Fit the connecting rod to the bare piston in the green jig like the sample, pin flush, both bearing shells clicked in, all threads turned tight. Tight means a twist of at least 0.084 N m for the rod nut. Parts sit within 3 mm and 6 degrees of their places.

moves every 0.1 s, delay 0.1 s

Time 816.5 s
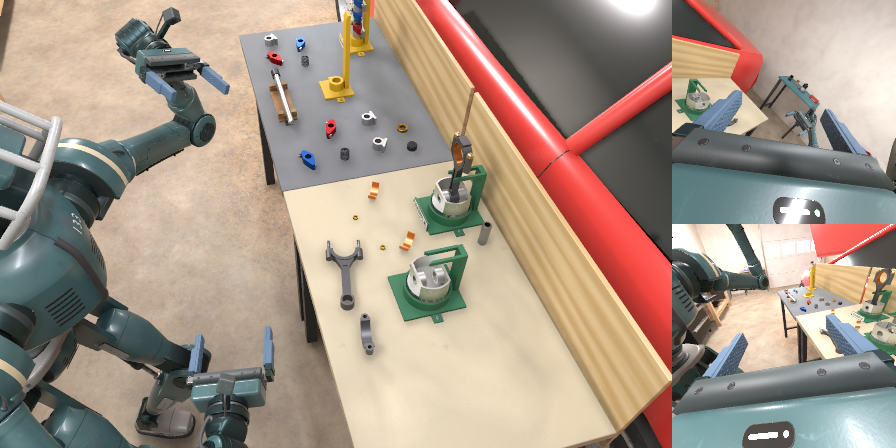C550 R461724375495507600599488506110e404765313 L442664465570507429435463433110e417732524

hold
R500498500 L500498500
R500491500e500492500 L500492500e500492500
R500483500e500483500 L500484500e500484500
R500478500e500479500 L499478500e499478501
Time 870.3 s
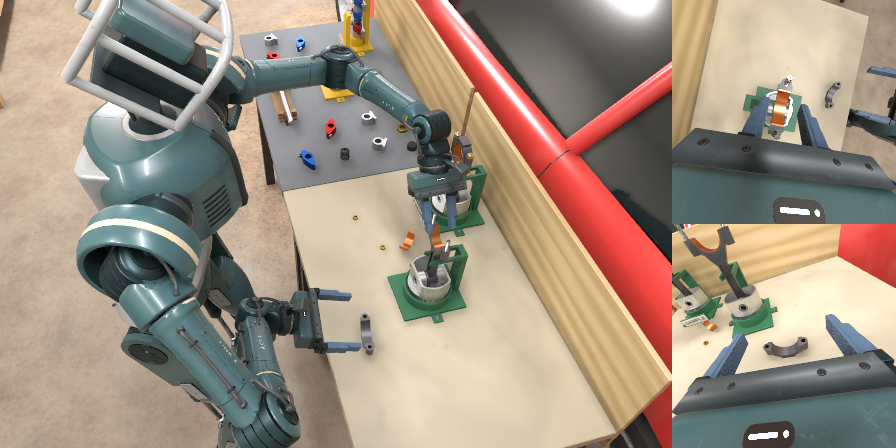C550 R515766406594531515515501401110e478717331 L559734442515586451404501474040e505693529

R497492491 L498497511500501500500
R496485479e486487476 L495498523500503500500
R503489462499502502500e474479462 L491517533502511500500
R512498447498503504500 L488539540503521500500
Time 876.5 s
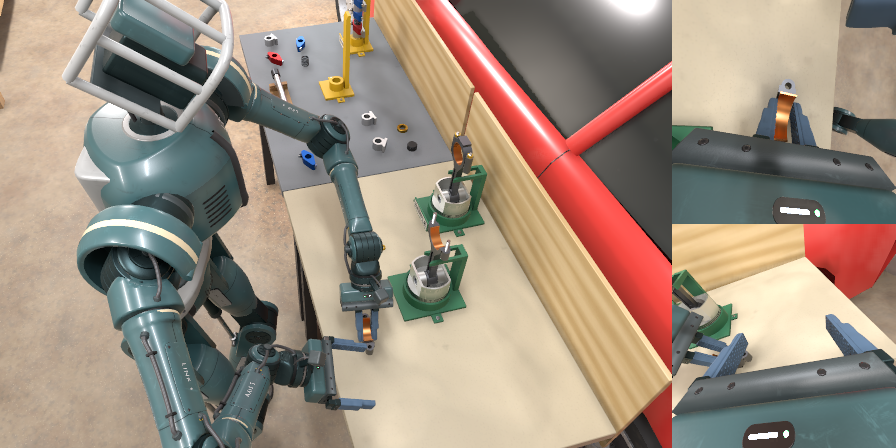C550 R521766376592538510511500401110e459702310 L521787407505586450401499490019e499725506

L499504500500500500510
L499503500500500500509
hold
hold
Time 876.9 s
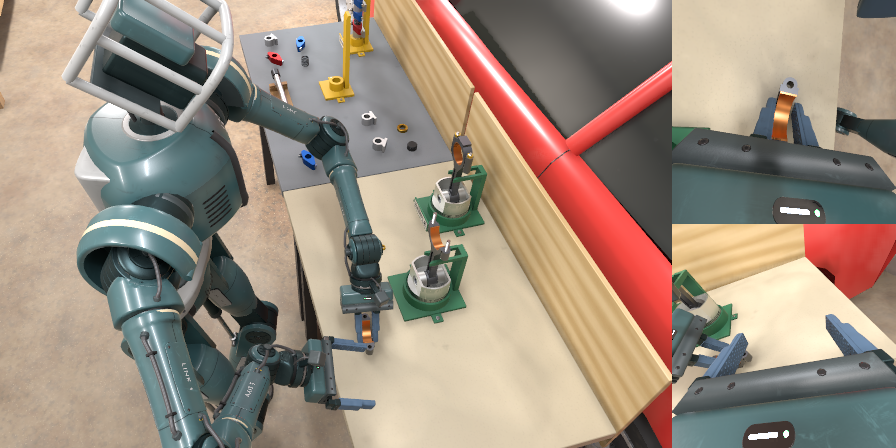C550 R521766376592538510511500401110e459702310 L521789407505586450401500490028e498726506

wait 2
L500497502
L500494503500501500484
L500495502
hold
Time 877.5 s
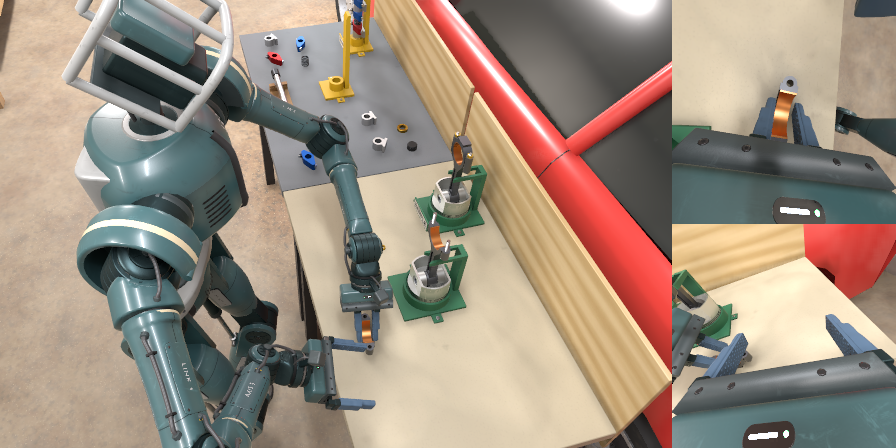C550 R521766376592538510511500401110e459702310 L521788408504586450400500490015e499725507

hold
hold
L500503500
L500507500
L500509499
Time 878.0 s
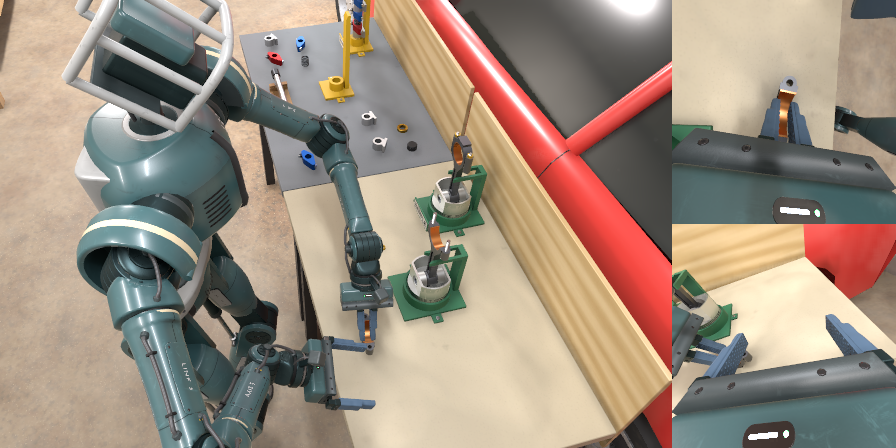C550 R521766376592538510511500401110e459702310 L521788408504586450400500490012e498726507

L500509499
L500512498
L499514498
L499515499
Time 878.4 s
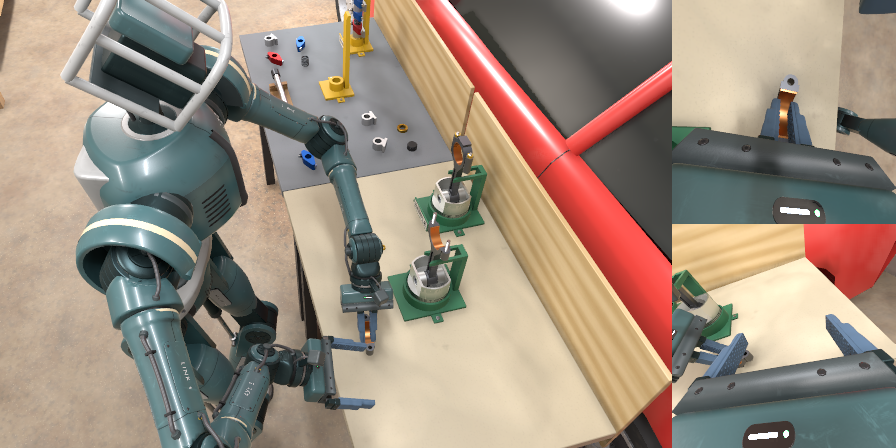C550 R521766376592538510511500401110e459702310 L522789408505586449400500490012e498726506

hold
hold
L499507501
L498500502
L498494502
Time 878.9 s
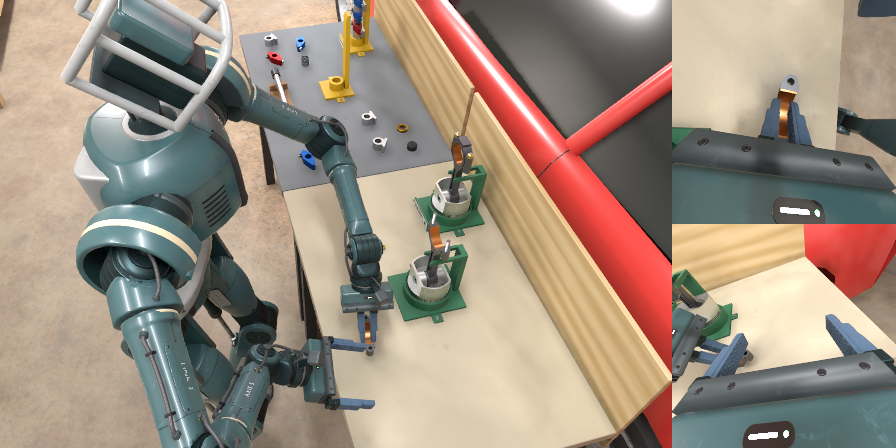C550 R521766376592538510511500401110e459703310 L521789408505586450400500490013e498726507

L499488502501500500528
L500482502
L500480503
L500481503
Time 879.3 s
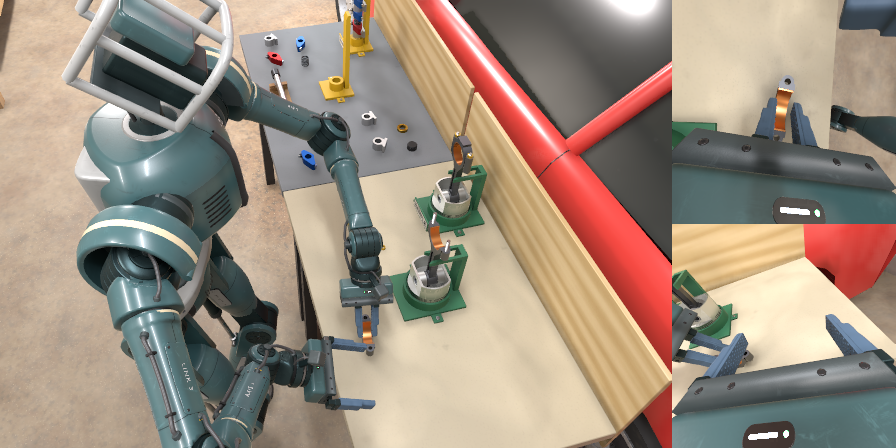C550 R521766376592538510511500401110e459702310 L521783409505587450400500490025e499724508

L500486503
L500492502
hold
hold
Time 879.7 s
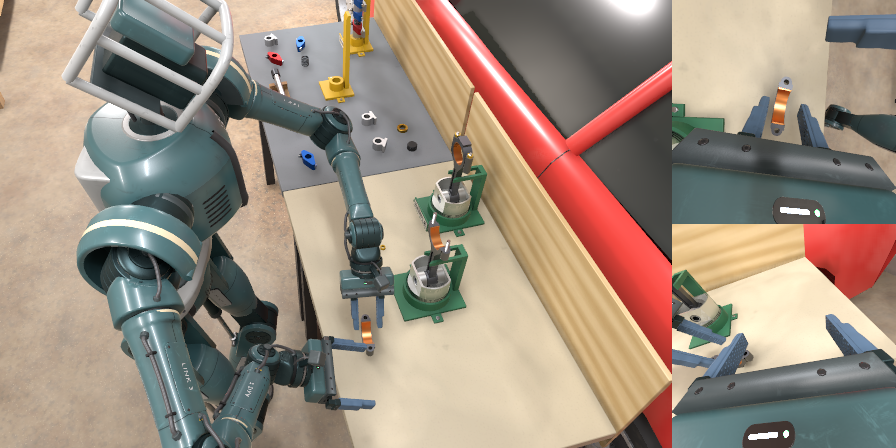C550 R521766376592538510511500401110e459702310 L521778410505587450400500490041e501722510

hold
R491494505 L500492507500500500488
R482489514 L499483518
R476497530499498499500 L499480535503499499500
R474510545498498499500 L498481549507499499500e496478537
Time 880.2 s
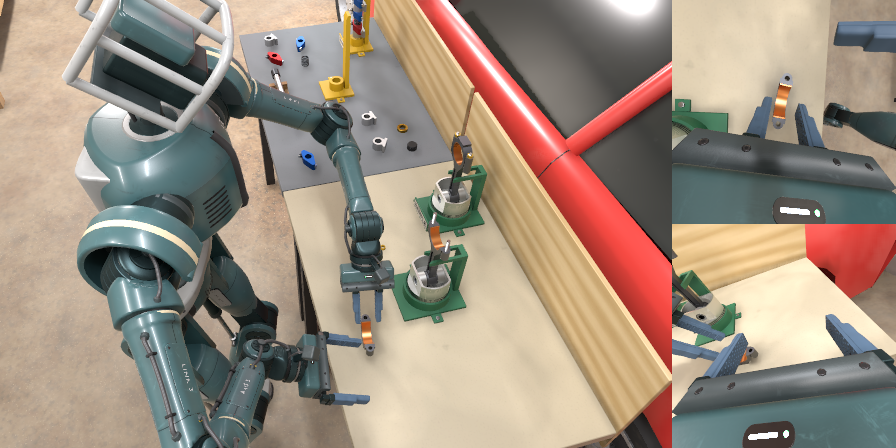C550 R517764379592538510511500401110e459703310 L521774414505587451400500490029e501720514

R478521551 L499485556510500499500e494475538
R485528549500501499500 L498490559512500500500e491477536
R494530541501501500500 L497492561513499500500
R501528531502502501500 L497493561513499501500
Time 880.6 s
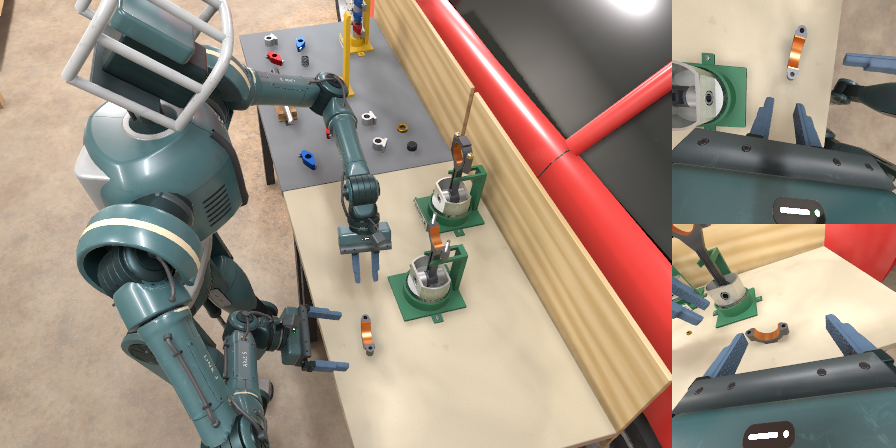C550 R508773402593536510512499401110e469725330 L520767441507593465401503489029e496708534

R506521518 L498495561513499502500
R508514508 L498496562512498502500
R506507502 L497497561512498503500
L497498561512499503500
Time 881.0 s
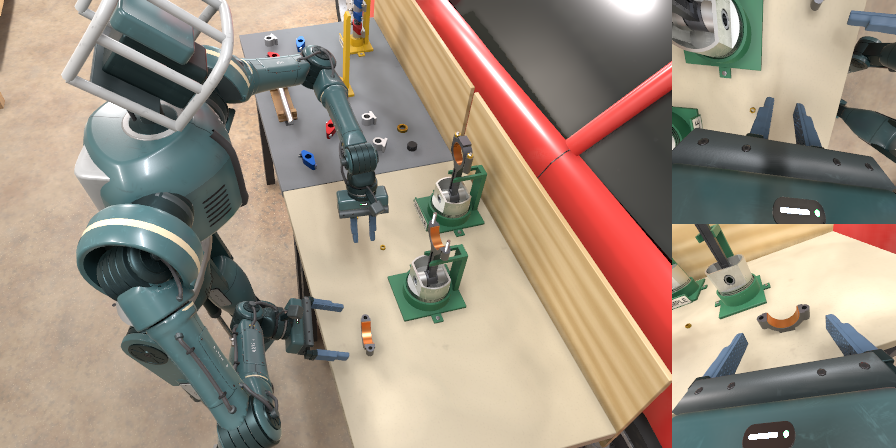C550 R510781409593537509510500400110e470730336 L520765464506598481401504487029e490702545

R500501500 L497499560510499504500
L497501559509498504500
L497502551507498503500
L498503540504499502500
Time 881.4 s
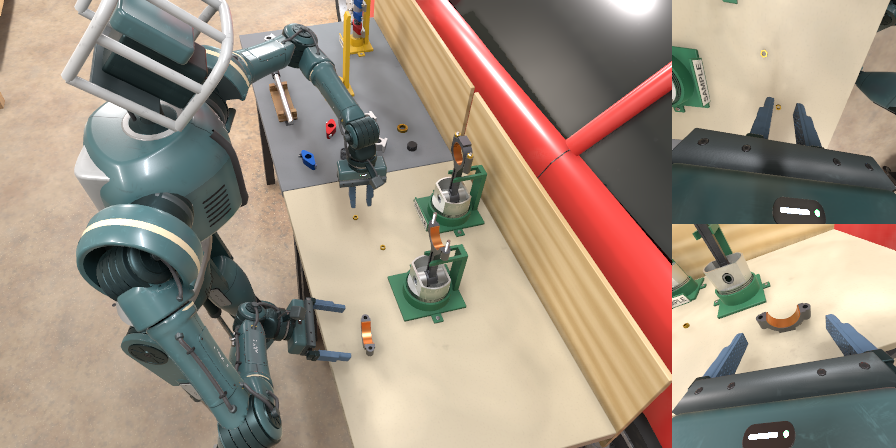C550 R511782409592537509510500400110e470730336 L519764494501600498401501485029e476693558

L499504527
L500505516
L500503508
hold
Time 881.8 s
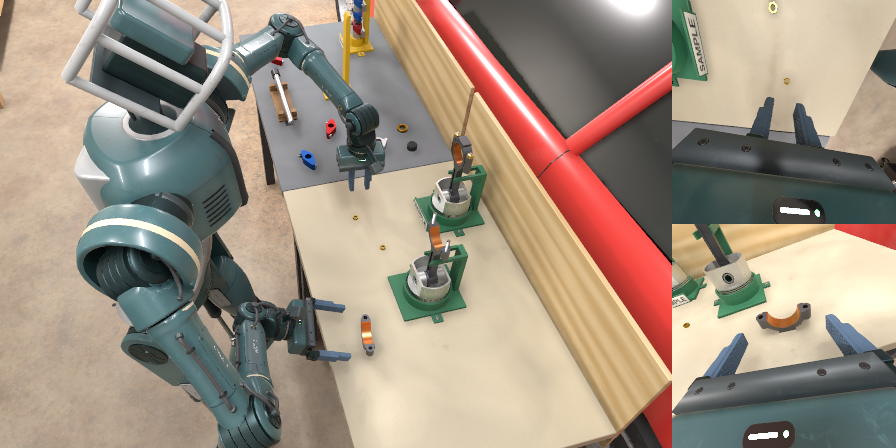C550 R511782409592537509510500401110e470730336 L518766504500600500401500484029e471692560

hold
hold
R511505501500499500500e507497502
R522510502500498500500e511495504 Le502497500
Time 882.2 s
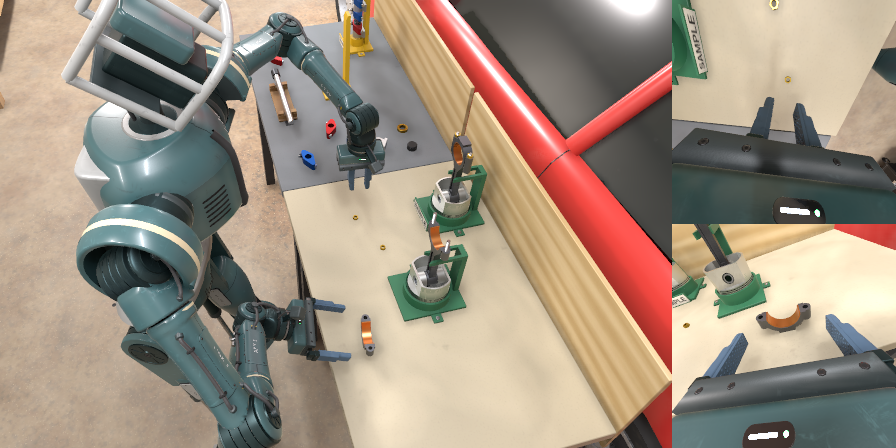C550 R512783409592537510511500401110e471729337 L518766505500600500401500484029e471692560

R528512504
R528511504500499500500
R520508503
R512505501500500500460
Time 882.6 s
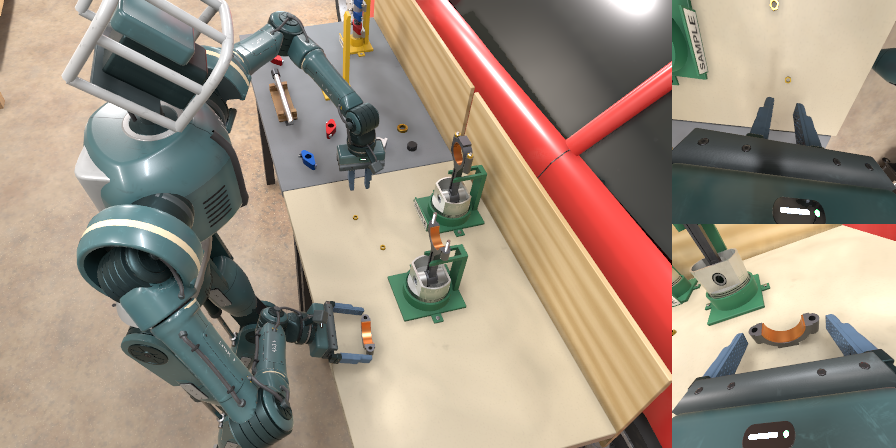C550 R524788410592537512512500401110e475729340 L518766505500600500401500484029e472691560

R505502501500500500460
R501500501500500500460
R500499500500500500460
R500499500500500500490
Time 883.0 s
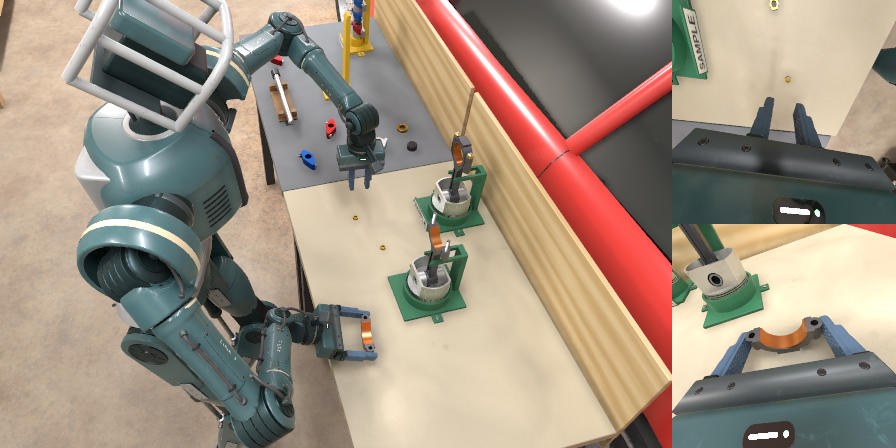C550 R525788411592537511512500401095e475729340 L518766505500600500401500484029e472691560

R500499500500500500490
R500499500500500500490
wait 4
R501486502
R504473505504501499500
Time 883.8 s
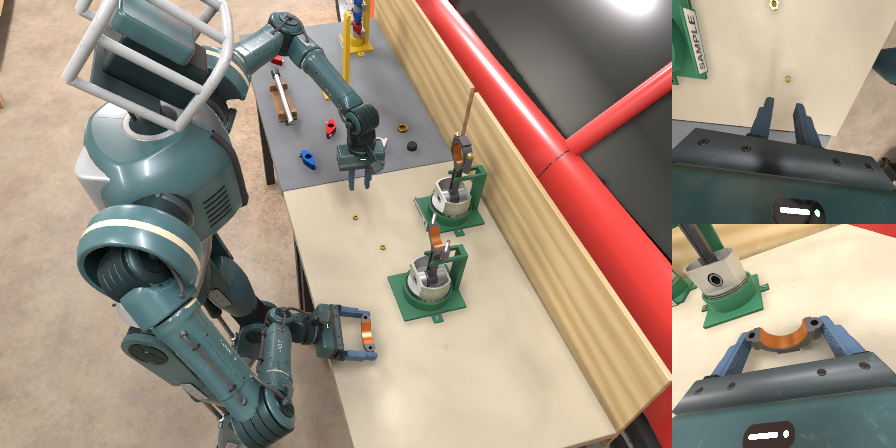C550 R525787411592537511512500401094e476728339 L518766505500600500401500484029e472691560

R507467509515505498500
R509466511525508497500e499499498
R509471510530508497500e497502499
R508476509532508496500e494505500
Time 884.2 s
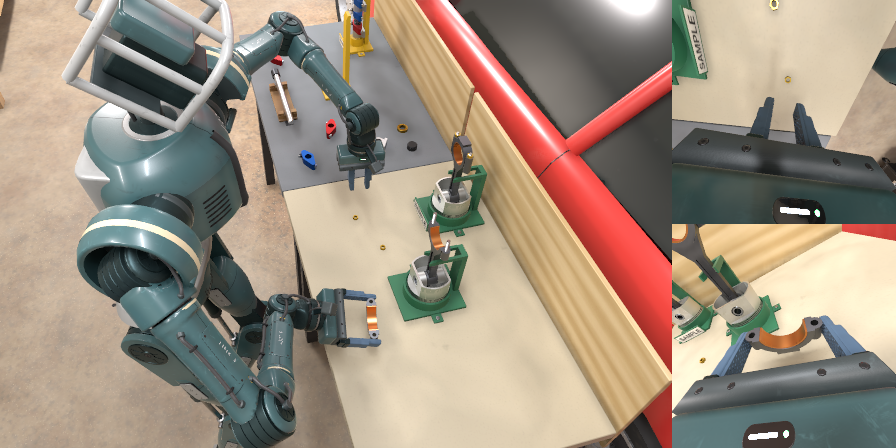C550 R529773415594531513505527404094e476727338 L518766505500600500401500484029e472691560

R507479509533507497500e493507501
R508479510533506497500e493507502
R508479509533505497500e494508503
R508479509532504497500e495507503
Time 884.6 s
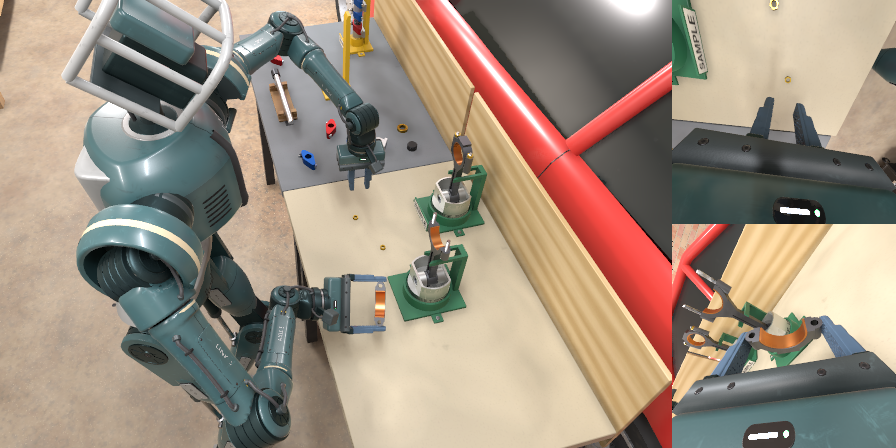C550 R532764419597519516498570429094e473730339 L518766505500600500401500484029e472691560

R508480510532503498500e495507504
R509479510533502498500e496506505
R508480510533501498500e497506505
R509480510533500499500e498506506
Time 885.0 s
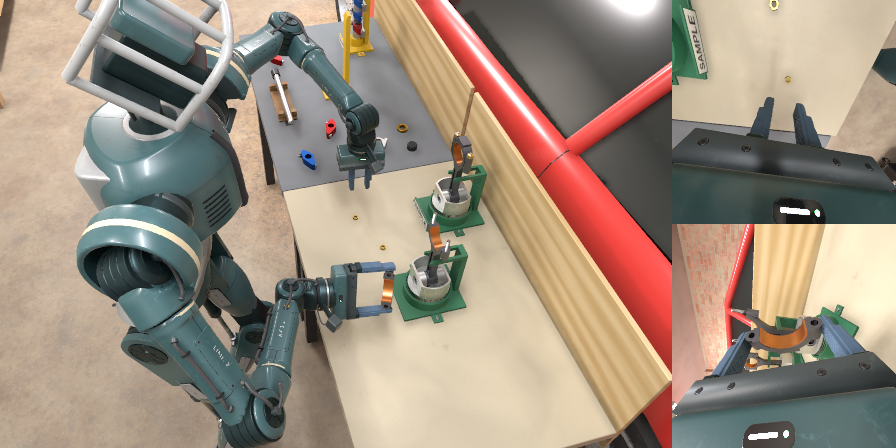C550 R536755423598506518499596471094e471733341 L518766505500600500401500484029e472691560

R509480510533499499500e498506507
R509480510533498499500e498506508
R509480510533497499500e499505509
R509481510533497499500e500505509
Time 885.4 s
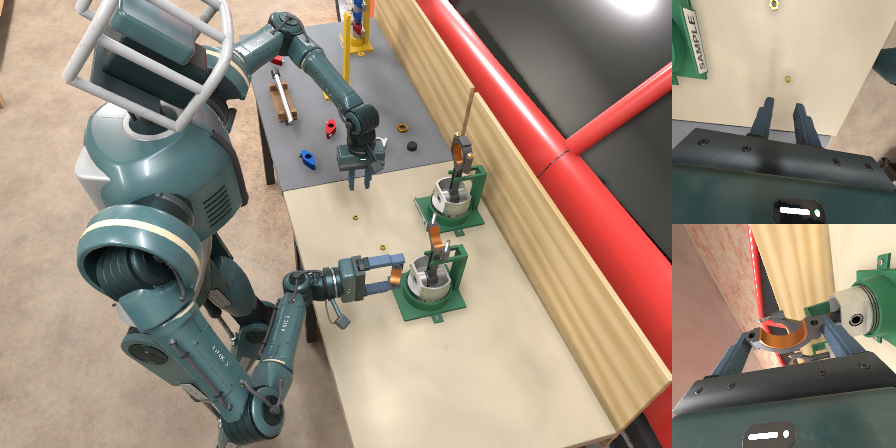C550 R540746427598495520501598521094e470736344 L518766505500600500401500484029e472691560

R510481510533495499500e501505510
R510481511533494499500e502504510
R510482511533493500500e503503511
R510482511532492500500e503503512
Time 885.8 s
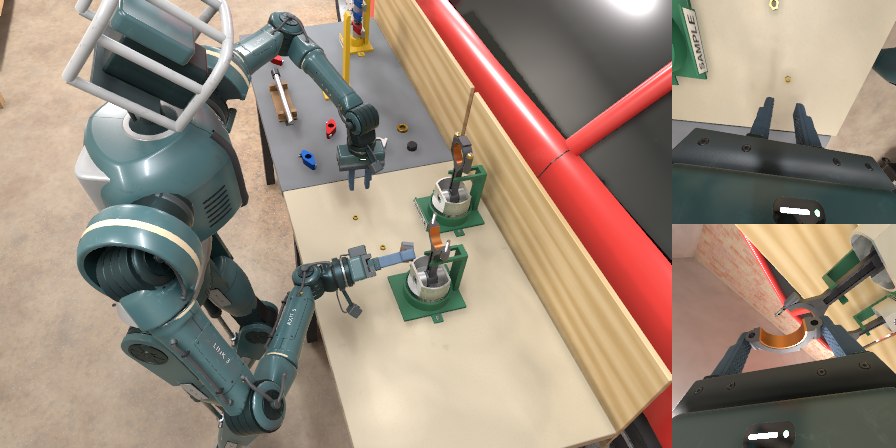C550 R545738432596482522499575566094e471737349 L518766505500600500401500484029e472691560

R511482510532492500500e504502512
R511483511532491500500e505502513
R512483512531489500500e507501513
R514484512530489500500e509499514
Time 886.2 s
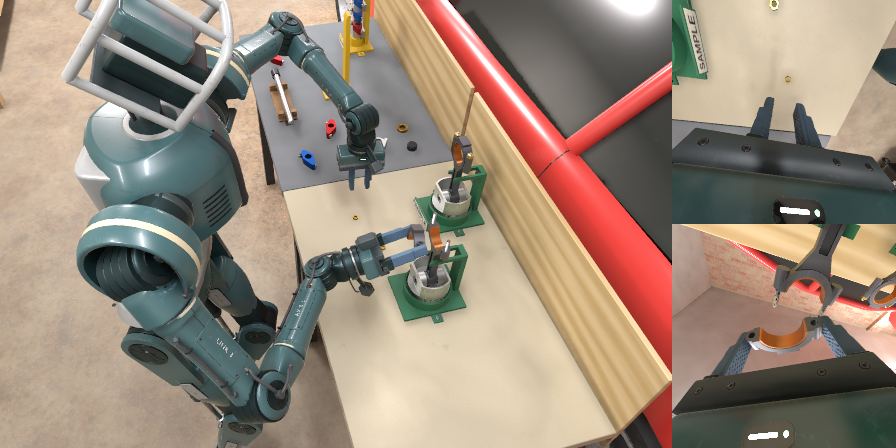C550 R550730437593471523488535593094e473738355 L518766505500600500401500484029e472691560

R518485514526490500500
R521487516520491500500
R520494512511495500500
R515500507
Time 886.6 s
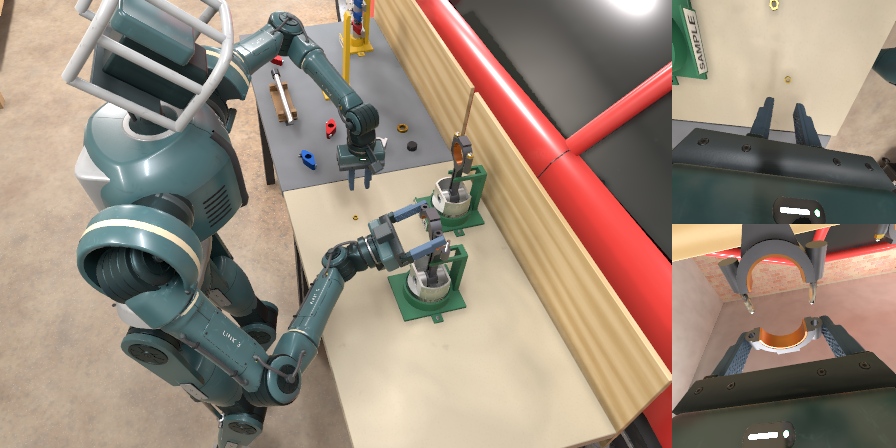C550 R557725442589462524475504597094e477737361 L518766505500600500401500484029e472691560

R508502503
R503500501
hold
hold
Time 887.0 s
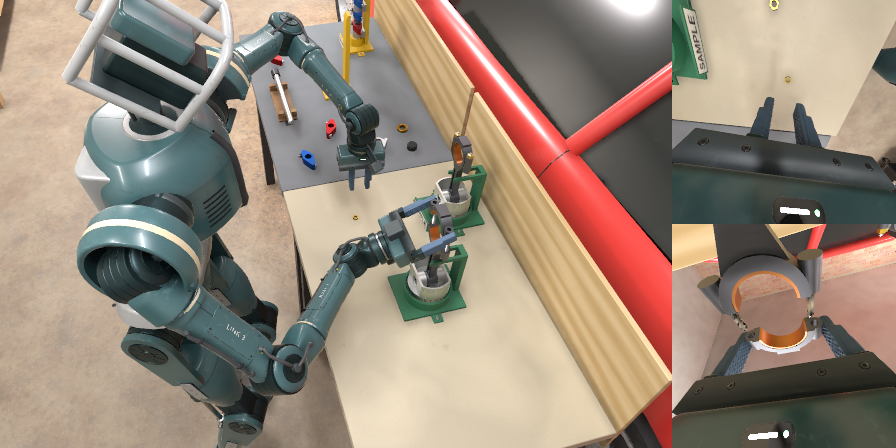C550 R561725444589462524474501597094e479736364 L518766505500600500401500484029e472691560

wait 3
R502503499501500501500
R503506498501501502500
R502507498501501501500
R501506499
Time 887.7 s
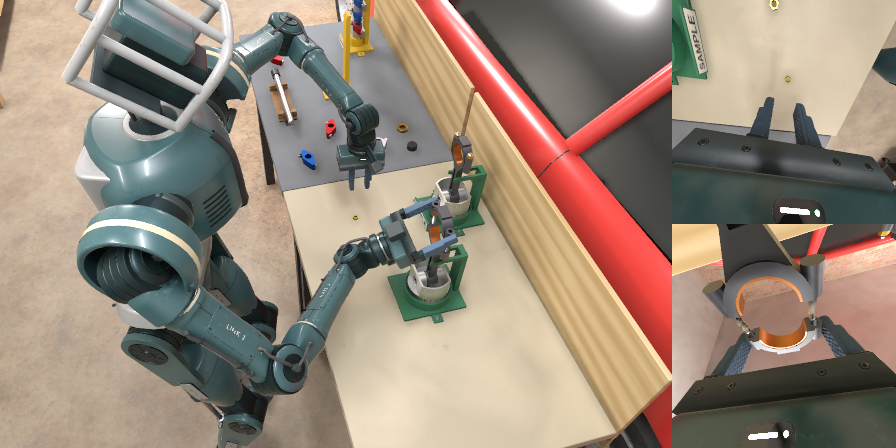C550 R562727444590463523475499597094e479737365 L518766505500600500401500484029e472691560

R500506500
R500505500
R499503500
hold
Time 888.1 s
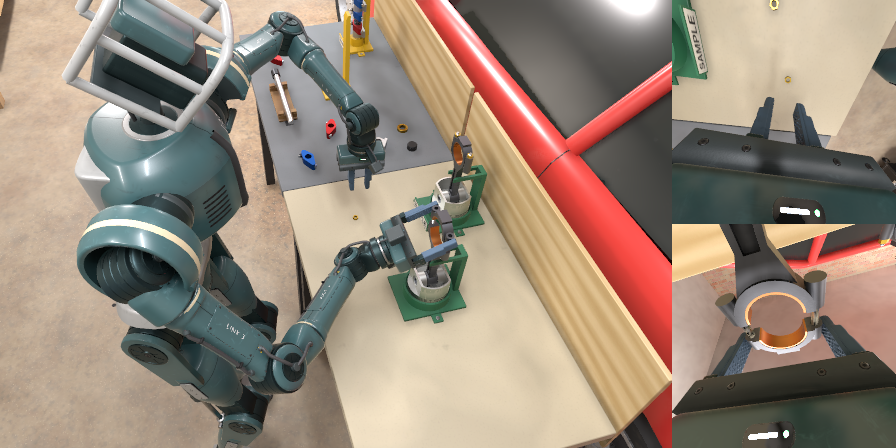C550 R562730444590463523475499597094e478737365 L518766505500600500401500484029e472691560

hold
hold
R500505501
R500511501
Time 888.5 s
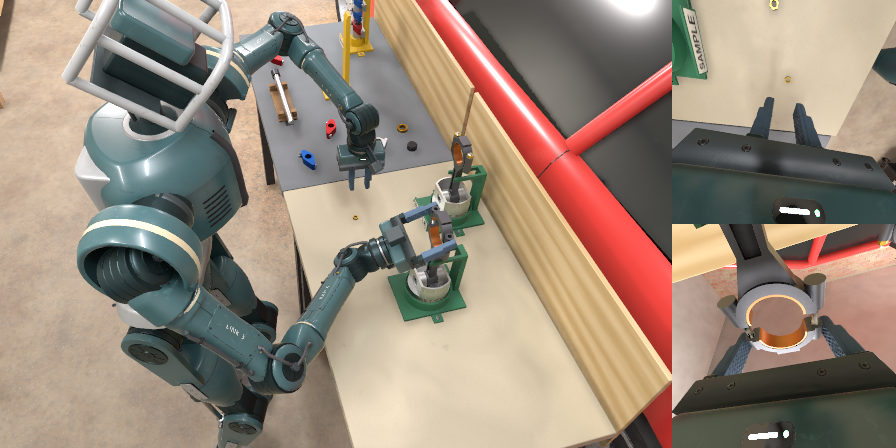C550 R562731444590463523475499597094e478737366 L518766505500600500401500484029e472691560

R500513500
R500511500
R500508500
R500505500
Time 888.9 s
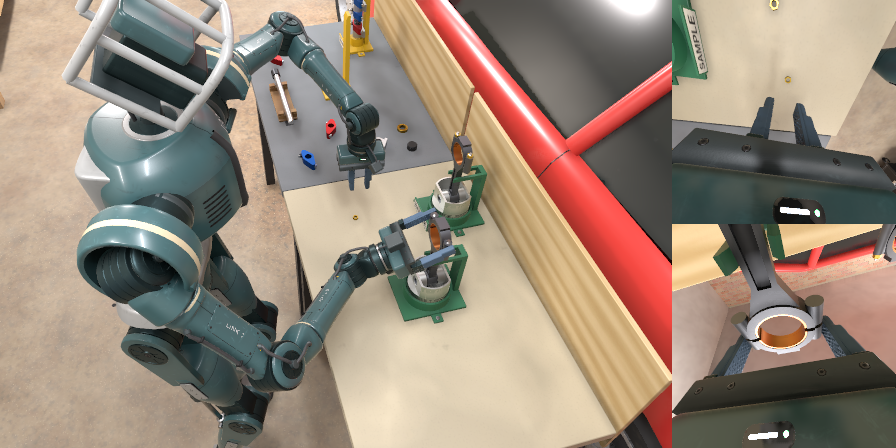C550 R562736444590463523475499597094e478738367 L518766505500600500401500484029e472691560

hold
hold
R500501500500500500516
hold
R500500500
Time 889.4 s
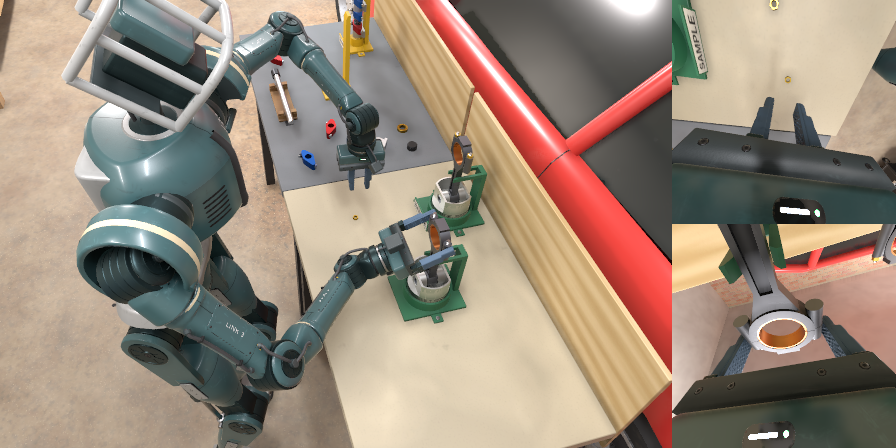C550 R562736444590463523475499597102e478738367 L518766505500600500401500484029e472691560

hold
R497501498
R490504497
R482508495
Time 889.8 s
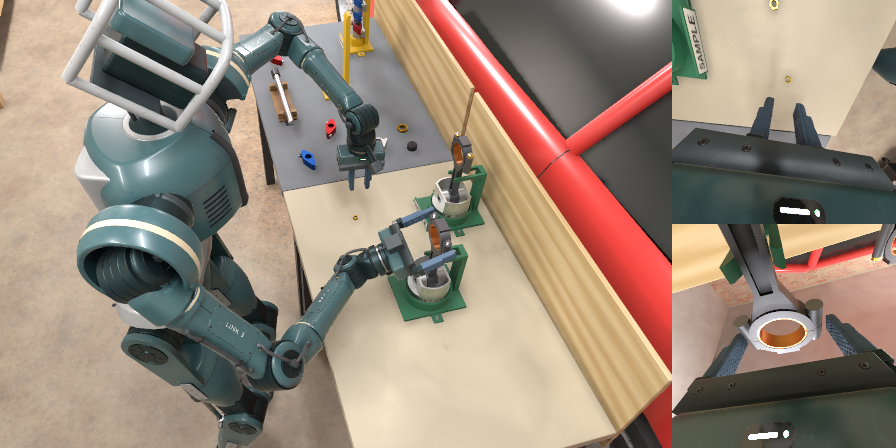C550 R561737443590463523475499597110e476739366 L518766505500600500401500484029e472691560

R476510493e489505488
R475510494e489505488
R479509495e489505491
R485506496e492504494
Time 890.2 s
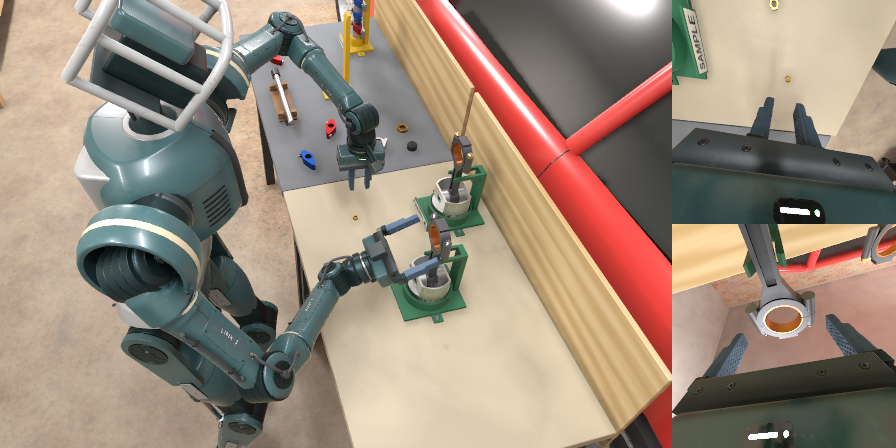C550 R551741441590463523475499597110e471742362 L518766505500600500401500484029e472691560

R493503498500500500500
hold
hold
hold
hold
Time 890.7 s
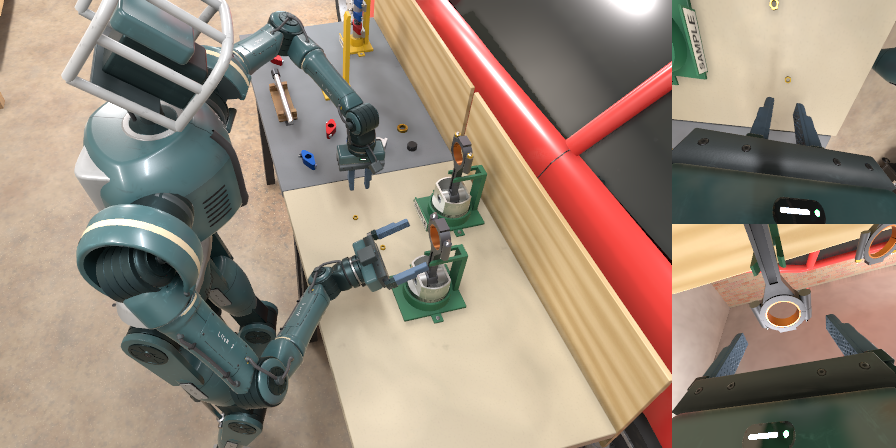C550 R548742440590463523475499597110e470742361 L518766505500600500401500484029e472691560

R493491492 L500506500
R487483480 L500515500
R488482461 L500529499
R492483446 L500539500
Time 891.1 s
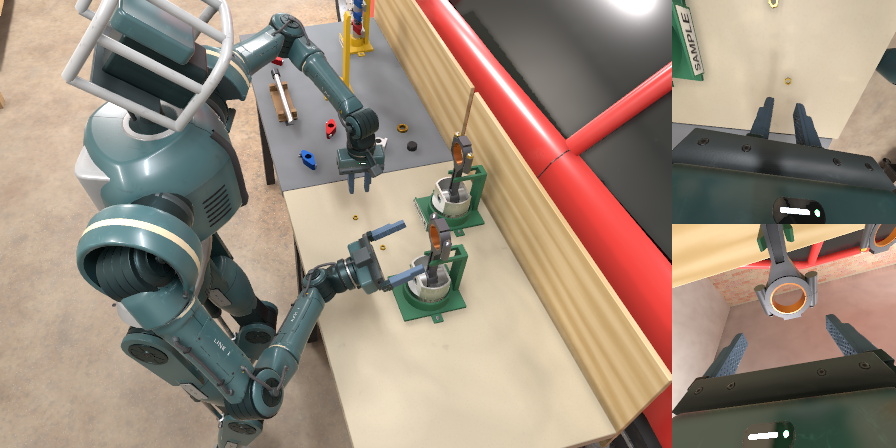C550 R545737434590463523475499597110e469741355 L518771505500600500401500484029e472692560

R498489445e488480451 L500533500
R502495452e491480461 L500521500
R502500467 L500510500
R502503481
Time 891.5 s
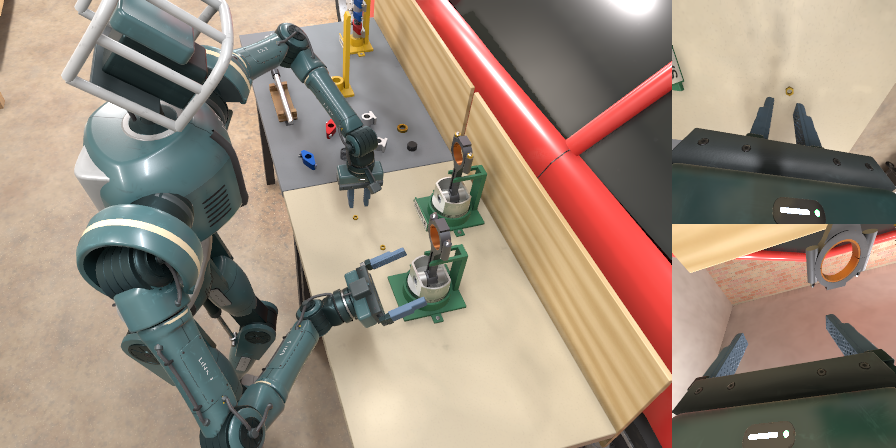C550 R544733411590463523475499597110e463734335 L518784505500600500401500484029e474697558

R502503491 L500500500
R501502497
hold
hold
hold
